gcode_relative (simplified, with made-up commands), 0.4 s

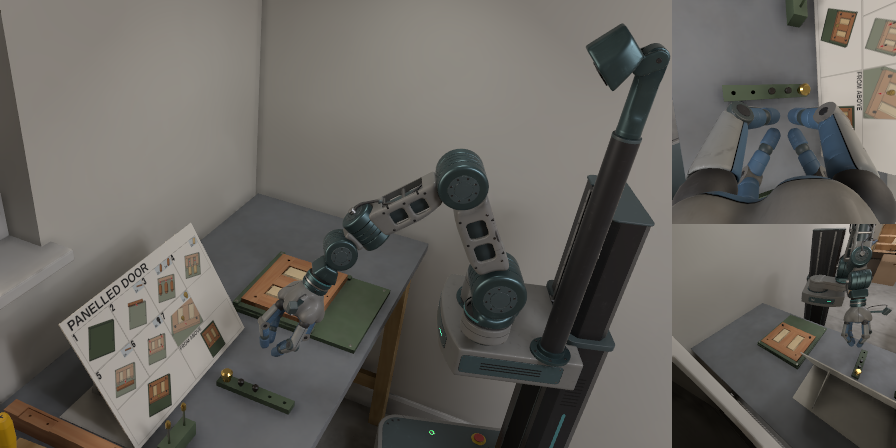R 555 241 913, 45 23 -86, 45 -89 0, 23, tips 0 -21 157, 20 0 158, 0 21 158, -21 0 158. Base. Camera 418 1279 1850, 3 -86 -51, -99 -9 10

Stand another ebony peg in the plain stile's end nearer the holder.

G91 G1 X4.3 Y16.4 Z-1.6 A0.7 B0.2 C0.3 S23.0
